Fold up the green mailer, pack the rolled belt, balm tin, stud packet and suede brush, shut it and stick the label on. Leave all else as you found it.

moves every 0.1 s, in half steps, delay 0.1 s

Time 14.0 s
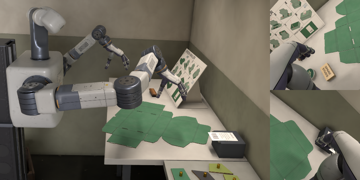C520 R549635595500600500600500505096t515488623i521606624m504606625r487607622l472604602e500602515 L481633693500600500400500494096t515512623i521394624m504394625r487393622l472396602e398639708

hold
R500496500 L500496500
R500484500e500484500 L500484500e500484500
R500466500e500466500 L500466500e500466500
R500450500e500452500 L500452500e502452501
R500446500e499450502 L498446499e503450503
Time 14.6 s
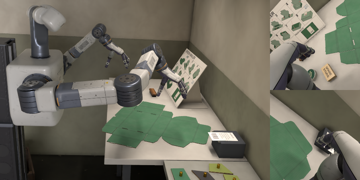C520 R549632595500600500600500505096t515488623i521606624m504606625r487607622l472604602e500599515 L481630693500600500400500495096t515512623i521394624m504394625r487393622l472396602e398636708

R500452500e499454502 L500450500e503452503
R500458500e500460500 L502456501e502458501
R500460500e500460500 L500462500e500460500
R500460500e500460500 L500462500e498462499
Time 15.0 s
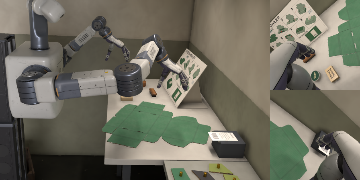C520 R549622595500600500600500505096t515488623i521606624m504606625r487607622l472604602e499590515 L481620693500600500400500495096t515512623i521394624m504394625r487393622l472396602e398626709

R500460500e500458500 L498460499e498460499
R500456500e500456500 L500456500e500456500
R500462500e500460500 L500462500e498460499
R500476500e501470498 L500476500e495472496
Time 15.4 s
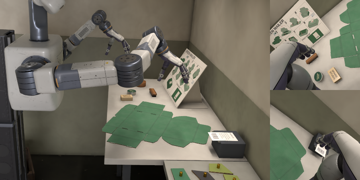C520 R549613595500600500600500505096t515488623i521606624m504606625r487607622l472604602e499581515 L481611693500600500400500495096t515512623i521394624m504394625r487393622l472396602e398618708

L500492500
hold
hold
hold
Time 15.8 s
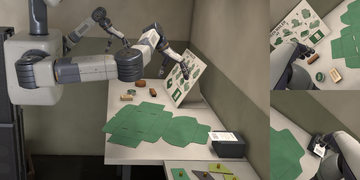C520 R549610595500600500600500505096t515488623i521606624m504606625r487607622l472604602e500577514 L481608693500600500400500494096t515512623i521394624m504394625r487393622l472396602e398615708

hold
hold
B500508500
B500522500
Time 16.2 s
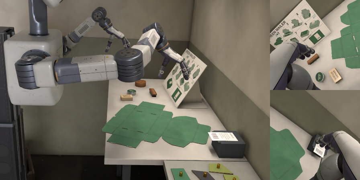C520 R549610595500600500600500505096t515488623i521606624m504606625r487607622l472604602e500577514 L481608693500600500400500494096t515512623i521394624m504394625r487393622l472396602e398615708

B500538500
B500550500
B500556500
B500555500
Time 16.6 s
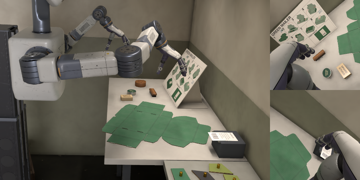C520 R548610611500600500600500505096t515488623i521606624m504606625r487607622l472604602e499577528 L480608709500600500400500494096t515512623i521394624m504394625r487393622l472396602e397614722

B500546500
B500532500
hold
hold
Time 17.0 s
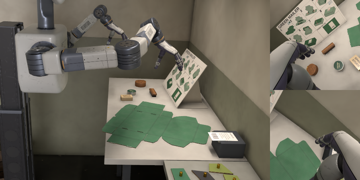C520 R547610630500600499600500505096t515488623i521606624m504606625r487607622l472604602e498577548 L479609728500600499400500494096t515512623i521394624m504394625r487393622l472396602e396614741

hold
hold
hold
hold
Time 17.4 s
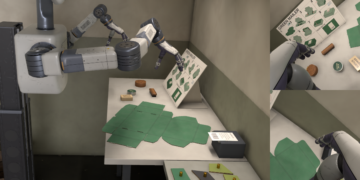C520 R547610627500600500600500505096t515488623i521606624m504606625r487607622l472604602e498577548 L479608725500600500400500495096t515512623i521394624m504394625r487393622l472396602e396614741

hold
hold
hold
hold
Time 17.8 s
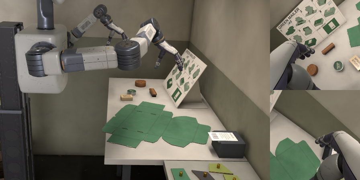C520 R547610628500600500600500505096t515488623i521606624m504606625r487607622l472604602e498577548 L479608726500600500400500494096t515512623i521394624m504394625r487393622l472396602e396614742

hold
hold
Lt511493502i500495498m500498500
Lt543468499i502485493m500490498r499495498l499499499
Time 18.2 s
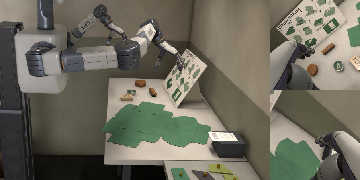C520 R547610628500600500600500505096t515488623i521606624m504606625r487607622l472604602e498577548 L479608726500600500400500494096t515512623i521394624m504394625r487393622l472396602e396614742

Lt560437483i504470481m500476494r498486495l496494496
Lt547414463i505471479m500461483r496472485l492487489
Lt503412452i504475478m500465480r496470480l490485487
Lt484442466m500482487l492487487
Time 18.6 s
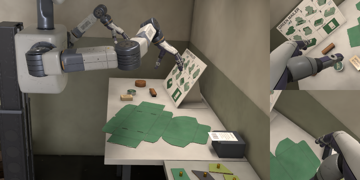C520 R547610628500600500600500505096t515488623i521606624m504606625r487607622l472604602e498577548 L479608726500600500400500494062t581441601i525366607m504361615r485373613l467389598e396614742

Lt483474484i501496496m500492491r499493494
Lt489493498m500501500r500500501l498495495
Lt494504508i501512512m501533519r501516512l499500500
Lt489511514i502521517m501589512r504570516l504534515
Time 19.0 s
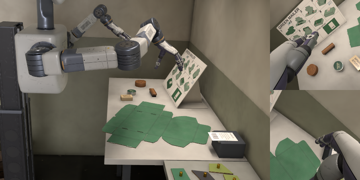C520 R547610628500600500600500505096t515488623i521606624m504606625r487607622l472604602e498577548 L479608726500600500400500494030t560400577i527359600m504351605r483360603l461380589e396614742

Lt482518515i503521516m501606470r507600481l513574502
Lt479519513i501522513m501574441r506582447l516578468
Lt483511504r504538445l508549452
Lt491506502l505512462
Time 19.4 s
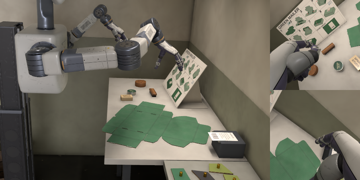C520 R547610628500600500600500505096t515488623i521606624m504606625r487607622l472604602e498577548 L479608726500600500400500494000t539418595i529384619m505460577r490463578l473461580e396614742

Lt497502500i500503501m500500494r500500493l504499486
Lr500499494l502499495
Rt511507502i500505498m500502500 Lt500501499
Rt543532499i502515493m500510498r499506498l499501499 Lm500500499r500500498
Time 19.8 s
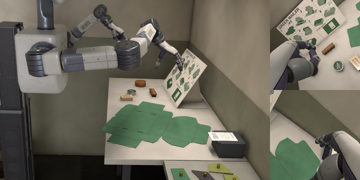C520 R547610628500600500600500505096t515488623i521606624m504606625r487607622l472604602e498577548 L479608726500600500400500494000t533421595i529390621m505460565r490463561l478463555e396614742

Rt560563483i504530481m500524494r498514495l496506496 Lr500500499
Rt547586463i505529479m500538482r496528485l492513489
Rt503588452i504525478m500535480r496530480l490515487
Rt484558466m501518488l492513487
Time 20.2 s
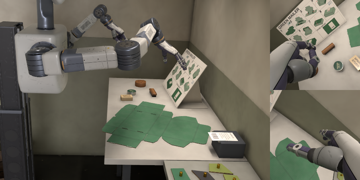C520 R547610628500600500600500505062t581559601i525634607m504638615r485627613l467611598e498577548 L479608726500600500400500494000t533422594i529390621m505460564r490463559l479463554e396614742

Rt483526484i501504496m501507494r499507494
Rt489507498m500498501r500499501l498505495
Rt494496508i501488512m500461520r501479515l499500500
Rt489489514i502479517m500408508r504433517l504467515
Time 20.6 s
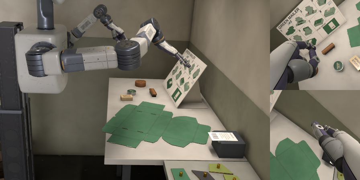C520 R547610628500600500600500505030t560600577i527641600m504648607r483640603l461620589e498577548 L479608726500600500400500494000t533422594i529390621m505460564r490463559l479463554e396614742

Rt482482515i503479516m501396464r506402483l513426502
Rt479481513i501479512m501430443r506420447l516422469
Rt483489504r503462441l508450452
Rt490497500i500491504l505487462
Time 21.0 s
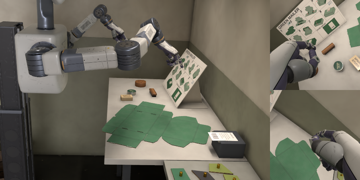C520 R547610628500600500600500505000t539582595i529616619m505539576r490538580l473539581e498577548 L479608726500600500400500494000t533422594i529390621m505460564r490463559l479463554e396614742

Rt497498500m500500493
Rt500498500i500498501m500501495r500500497l501502495
Rt500497500m500501496r500500498l501501498 L501502498
L508506496503502500500
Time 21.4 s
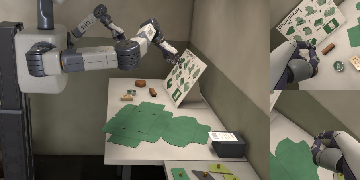C520 R547610628500600500600500505000t533579595i529610621m505540565r490538560l478537555e498577548 L479608726500600500400500494000t533422594i529390621m505460564r490463559l479463554e396614742

L516514493504504501500
L527524486507508501500e509498502
L534532481508510499500e514500501
L540540476511514499500e517502501
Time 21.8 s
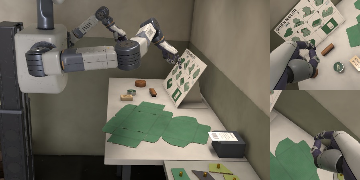C520 R547610628500600500600500505000t532578594i529610622m505540564r490538559l478538555e498577548 L483612724500600504400500498000t533422594i529390621m505460564r490463559l479463554e397614742

L544548471513516500500e515494504
L545556464514518499500e516494503
L544564459517522498500e516496503
L541568456517524498500e519496502
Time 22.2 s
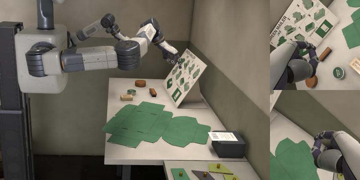C520 R547610628500600500600500505000t532578594i529610622m505540564r490538559l478538555e498577548 L492622719501599513400499510000t533422594i529390621m505460564r490463559l479463554e400612743

L536570452517526498500e515494504
L529572452515528497500e514496501
L521570452515528497500e512498502
L512568453513528497500e510498500
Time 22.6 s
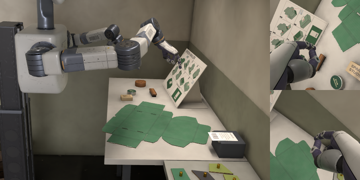C520 R547610628500600500600500505000t532578594i529610622m505540564r490538559l478538555e498577548 L499636710505597524404498528000t533422594i529390621m505460564r490463559l479463554e404610743

L508564455511526499500
L504556460510524498500
L499548466507522498500e504498501
L496540471504518498500e502494501
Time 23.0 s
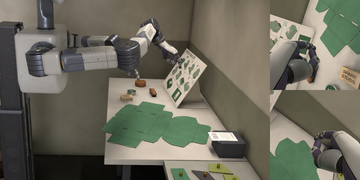C520 R547610628500600500600500505000t532578594i529610622m505540564r490538559l478538555e498577548 L500648702510595531410496544000t533422594i529390621m505460564r490463559l479463554e406609744

L494530479504514501500e503492503
L496518486503508500500e502496501
L499510494
hold
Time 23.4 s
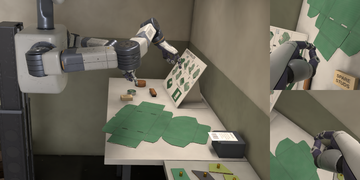C520 R547610628500600500600500505000t532578594i529610622m505540564r490538559l478538555e498577548 L499653698513594532414495551000t533422594i529390621m505460564r490463559l479463554e407609744

hold
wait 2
R499502502502500501500
R495504503505500504500
R491510508506498508500
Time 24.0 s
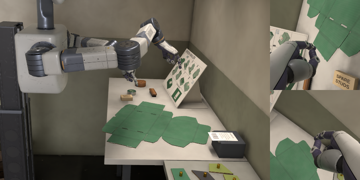C520 R547610628500600500600500505000t532578594i529610622m505540564r490538559l478538555e498577548 L500654698513594532414495551000t533422594i529390621m505460564r490463559l479463554e407609744

R484514513511498512500
R478518518517498517500e502512494
R471520520521498522500e500512484
R464520525525498526500e502516488
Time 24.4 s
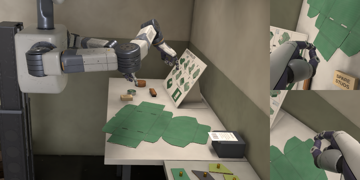C520 R544613631492599508599508507000t532578594i529610622m505540564r490538559l478538555e498580547 L500654698513594532414495551000t533422594i529390621m505460564r490463559l479463554e407609744

R459518528529498531500e501524486
R452514533533500535500e501526486
R448512535538500539500e501530483
R444504537540502543500e499532479
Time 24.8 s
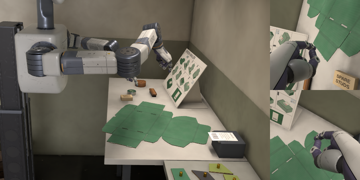C520 R535616637472592527596526511000t532578594i529610622m505540564r490538559l478538555e498584544 L500654698513594532414495551000t533422594i529390621m505460564r490463559l479463554e407609744

R441492534543504548500e499534476
R438480535547506554500e497538475
R441472532548508558500e496544473
R446456528549510563500e495542475
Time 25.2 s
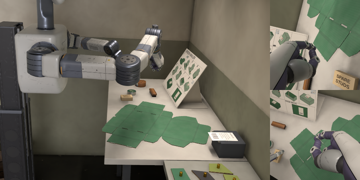C520 R522614646447567552584551520000t532578594i529610622m505540564r490538559l478538555e498591540 L500654698513594532414495551000t533422594i529390621m505460564r490463559l479463554e407609744

R452444520552512569500e493544471
R463430511551514573500e490548468
R476420501550516577500e487552469
R490414490551516583500e485548467
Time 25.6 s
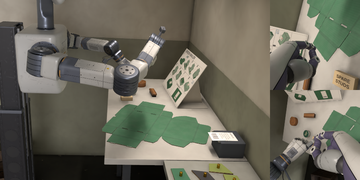C520 R511602651432517572557574536000t532578594i529610622m505540564r490538559l478538555e496599534 L500654698513594532414495551000t533422594i529390621m505460564r490463559l479463554e407609744

R508412478550516585500e483550468
R525414466549518589500e480554468
R544418453548518593500e477554465
R559428440545516596500e475550464
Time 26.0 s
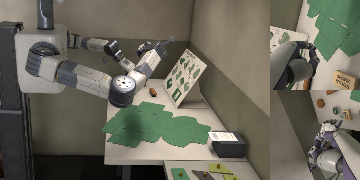C520 R513582648450455574516579559000t532578594i529610622m505540564r490538559l478538555e493609528 L500654698513594532414495551000t533422594i529390621m505460564r490463559l479463554e407609744

R575442430544514598500e472548464
R586460420541512601500e471546466
R592482415540510603500e467548465
R595504412540508603500e465548467
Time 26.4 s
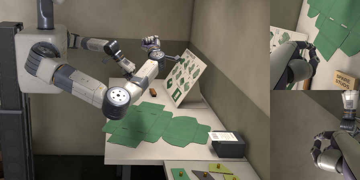C520 R529568634503418557476555580000t532578594i529610622m505540564r490538559l478538555e488618520 L500654698513594532414495551000t533422594i529390621m505460564r490463559l479463554e407609744

R595526409537506603500e463546467
R591546411536504604500e461542466
R580564415534500600500e460538467
R567582421533498599500e458538469
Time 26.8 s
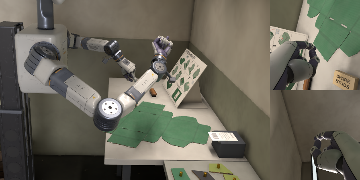C520 R550572615563431535457506590000t532578594i529610622m505540564r490538559l478538555e481626513 L500654698513594532414495551000t533422594i529390621m505460564r490463559l479463554e407609744

R556596425531498601500e457536467
R543610429529498601500e455532466
R526622431523500599500e452528464
R504632431516500598500e449524461
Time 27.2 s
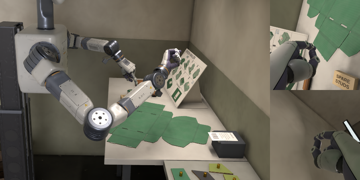C520 R563593599595482527468459585000t532578594i529610622m505540564r490538559l478538555e473632506 L500654698513594532414495551000t533422594i529390621m505460564r490463559l479463554e407609744

R484636435508498594500e448520460
R467628439500498585500e452512461
R453616444493496575500e455508463
R445600447487496564500e460502467
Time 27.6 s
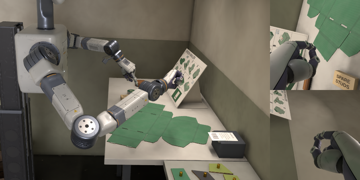C520 R561622586587541528501443582000t532578594i529610622m505540564r490538559l478538554e463636498 L500654698513594532414495551000t533422594i529390621m505460564r490463559l479463554e407609744

R439586448484494557500e463498470
R435576450483494553500e467496471
R433564453482492547500e470494473
R434554454481492542500e473492476
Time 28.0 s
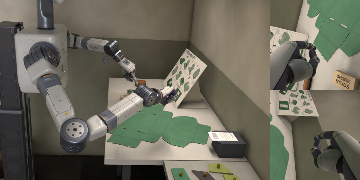C520 R548641575562575525519455587000t532578594i529610622m505540564r490538559l478538555e455636491 L500654698513594532414495551000t533422594i529390621m505460564r490463559l479463554e407609744

R437546457482492537500e475492480
R439538461485492534500e478494482
R442530463487492531500e481492482
R448524468488494527500e484492485
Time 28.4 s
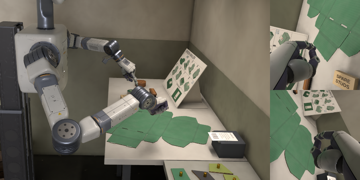C520 R534652566538591518524471593000t532578594i529610622m505540564r490538559l478538555e449635487 L500654698513594532414495551000t533422594i529390621m505460564r490463559l479463554e407609744

R455520473489494522500e487492487
R461514478490494518500e489496491
R468510482493494515500e492496494
R477508487494496511500e495496496
